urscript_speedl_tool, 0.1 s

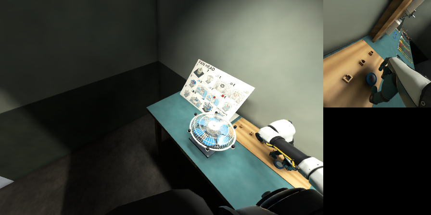R 600 677 258, -1 100 -4, 69 -2 -73, 32, tips 16 14 108, 16 80 109, 6 44 74, -10 40 66, -21 39 59. Base. Head -15 46. Camera 708, 0 72 69, 100 0 0

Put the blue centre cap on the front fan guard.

speedl(in_tool([0.007, -0.004, 0.015, 0.03, 0.05, 0.10]), a=5)
rq_move(169)
set_thumb([0.000, 0.000, 0.000])
set_index([0.000, 0.000, 0.000])
set_middle([0.000, 0.000, 0.000])
set_ring([0.000, 0.000, 0.000])
set_little([0.000, 0.000, 0.000])
set_base([0.000, 0.000, 0.00])
set_head([0.00, 0.00])
